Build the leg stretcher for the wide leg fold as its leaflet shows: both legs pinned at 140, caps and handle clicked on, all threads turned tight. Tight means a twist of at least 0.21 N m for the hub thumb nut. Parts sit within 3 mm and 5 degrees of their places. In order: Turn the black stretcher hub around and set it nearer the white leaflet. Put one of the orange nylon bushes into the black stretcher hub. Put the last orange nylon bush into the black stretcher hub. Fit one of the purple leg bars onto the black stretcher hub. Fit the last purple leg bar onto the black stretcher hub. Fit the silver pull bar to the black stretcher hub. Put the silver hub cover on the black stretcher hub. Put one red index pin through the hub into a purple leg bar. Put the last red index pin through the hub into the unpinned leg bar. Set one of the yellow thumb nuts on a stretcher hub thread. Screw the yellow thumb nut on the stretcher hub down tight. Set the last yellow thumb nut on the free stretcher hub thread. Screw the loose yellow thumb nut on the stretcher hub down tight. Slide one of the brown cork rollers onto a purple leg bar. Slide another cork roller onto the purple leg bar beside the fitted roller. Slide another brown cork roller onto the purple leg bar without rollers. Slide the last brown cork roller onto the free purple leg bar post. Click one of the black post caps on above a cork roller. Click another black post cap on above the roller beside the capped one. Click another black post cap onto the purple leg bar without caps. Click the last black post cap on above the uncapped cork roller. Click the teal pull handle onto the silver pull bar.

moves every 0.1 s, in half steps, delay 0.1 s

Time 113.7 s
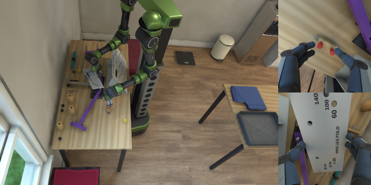C555 R462884546480597485410475463098t500443646i512559647m488559647e516815610 L496887485502600494453506588048t500533645i512468647m488468647e572811520

R545530474521560462500 L515508487
R524536477514548475500
R510532486507534487500
R506524493504524493500 L502500500
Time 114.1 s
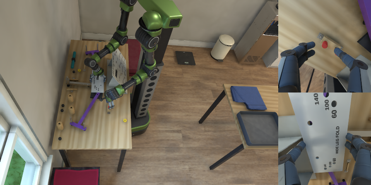C555 R470889542496600499400496494098t500443646i512559647m488559647e511814605 L498889482503600494451507587048t500533645i512468647m488468647e571811522

R504514499
hold
hold
hold
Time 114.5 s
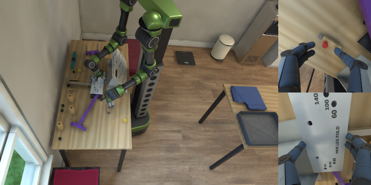C555 R470892542498600501400498502098t500443646i512559647m488559647e510814603 L498889482503600494451507587048t500533645i512468647m488468647e571811522

hold
R502496500
L501498502
R504496499
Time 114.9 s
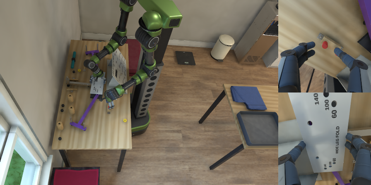C555 R470892541498600501400498502098t500443646i512559647m488559647e510814603 L498889482503600494451507587048t500533645i512468647m488468647e571811522

L501498504
hold
hold
hold
R500496502
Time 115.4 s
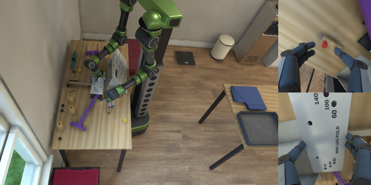C555 R470892541498600501400498502098t500443646i512559647m488559647e510814603 L498889483503600494451507587048t500533645i512468647m488468647e571811522

R497496503
R497496505
R497500505
R499506504
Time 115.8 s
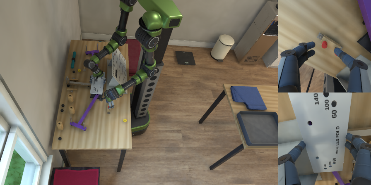C555 R470892541498600501400498502098t500443646i512559647m488559647e510814603 L498889483503600494451507587048t500533645i512468647m488468647e571811522

R500510502
R500512500
R500512500
R502512500
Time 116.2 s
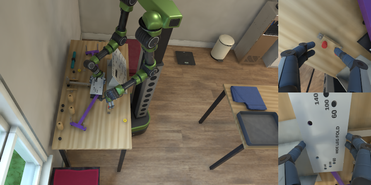C555 R469894542498600501400498502098t500443646i512559647m488559647e509814602 L498889483503600494451507587048t500533645i512468647m488468647e571811522

R501512502
R501512502
R502512500
R502512500
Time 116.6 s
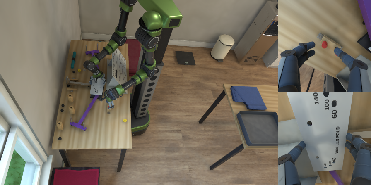C555 R470897542498600501400498502098t500443646i512559647m488559647e509814602 L498889483503600494451507587048t500533645i512468647m488468647e571811522

R502510500
R502510500
R501512502
R502512500
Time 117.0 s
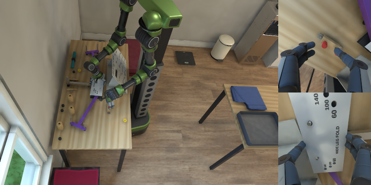C555 R470899542498600501400498502098t500443646i512559647m488559647e508814601 L498889483503600494451507587048t500533645i512468647m488468647e571811522

hold
hold
R502496500
R501496502
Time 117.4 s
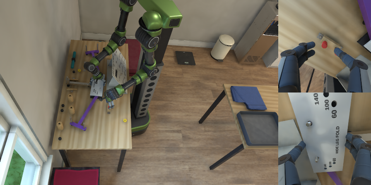C555 R470900542498600501400498502098t500443646i512559647m488559647e508814601 L498889483503600494451507587048t500533645i512468647m488468647e571811522

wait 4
Rt500536497i500471500m500471500 L503498503
Rt500517501i500487501m500487501 L505496505500498500500
Rt500499500i500501500m500501500
R500494500t500498500i500502500m500502500
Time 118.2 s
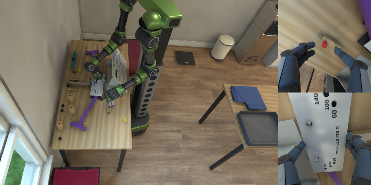C555 R470900542498600501400498502099t500443646i512559647m488559647e508814601 L498889483503600494451507587048t500533645i512468647m488468647e571811522

R500486500t500497500i500503500m500503500
R501476502t500497500i500503500m500503500
R501460504498496501500t500491500i500506500m500506500
R496442507497492505500i500504500
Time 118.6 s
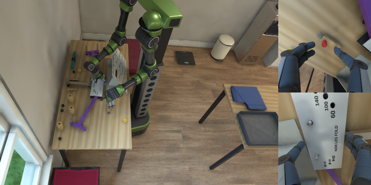C555 R469898542498600501400498502107t500439646i512563647m488563647e508814601 L498889483503600494451507587048t500533645i512468647m488468647e572811522

R474432512490476514500m500503500
R447430522483460527500
R413442535481442537500
R391458552484432541500
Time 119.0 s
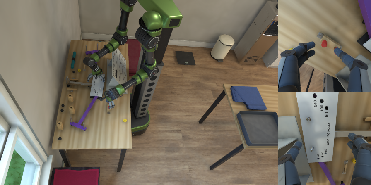C555 R464888543490599494401489488118t500432646i512566647m488567647e511814605 L498889483503600494451507587048t500533645i512468647m488468647e572811522

R385472577493424539500i500501500
R395480602504420534500
R418486628517418525500
R438488646525420516500
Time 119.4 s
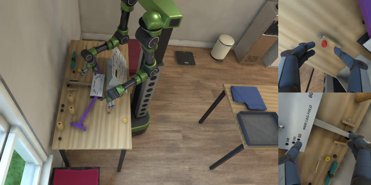C555 R446883555475595481418469452119t500432646i512567647m488567647e514814608 L498889483503600494451507587048t500533645i512468647m488468647e572811522

R462490659530424505500
R480490668532428493500
R504490670531436481500
R523490668530444470500
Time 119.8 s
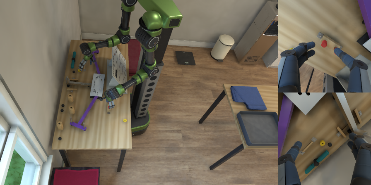C555 R439882579480597485447476419119t500432646i512568647m488567647e517815611 L498888483503600494451507587048t500533645i512468647m488468647e572811522

R519496653525448473500
R506504631517448479500
R492514601511452488500
R487520573506458493500
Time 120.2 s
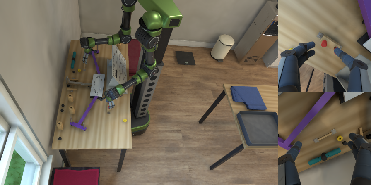C555 R441881603496600493471492405119t500432646i512568647m488567647e521815612 L498888483503600494451507587048t500533645i512468647m488468647e572811522

R487522546504468499500
R491516529502478500500
R495510513
hold
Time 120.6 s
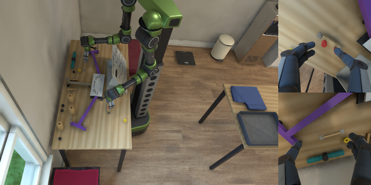C555 R439884610500600494488494401119t500432646i512568647m488567647e521815612 L498888483503600494451507587048t500533645i512468647m488468647e572811522

hold
hold
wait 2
L500514500t500495500i500505500m500505500
L500530500
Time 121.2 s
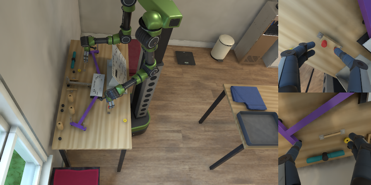C555 R439885611499600494489494401119t500432646i512568647m488567647e521815612 L498888483503600494451507587048t500533645i512468647m488468647e572811522

L500544500i500505500m500505500
L502548500t500495500i500505500m500505500
L502542500t500495500i500505500m500505500
L502532500i500505500m500505500
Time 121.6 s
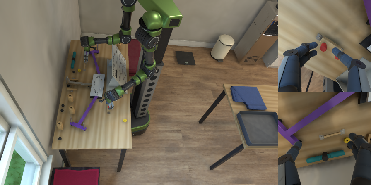C555 R439885611499600494489494401119t500432646i512568647m488567647e521815612 L498895483504600494451507587035t500527645i512475647m488474647e570811521

L502520500t500496500i500505500m500505500
Lt500496500i500505500m500505500
Lt500496500i500505500m500505500
Lt500496500i500505500m500505500
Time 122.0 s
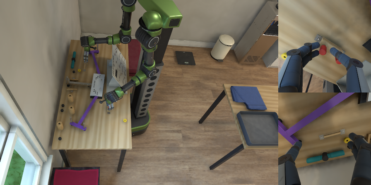C555 R439885611499600494489494401119t500432646i512568647m488567647e521815612 L498898483504600494451507587024t500522645i512480647m488480647e569812520

Lt500496500i500505500m500505500
Lt500496500i500505500m500505500
Lt500496500i500505500m500505500
Lt500496500i500505500m500505500
